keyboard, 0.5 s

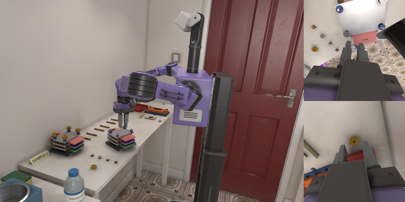R -150 512 1663, 0 100 0, -81 -1 59, 40. L -121 426 1047, -1 100 -1, 91 1 41, 17. Base. Camera 566, 2 27 96, 100 -6 0

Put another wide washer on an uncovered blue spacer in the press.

L> d24 f17 w51 x4
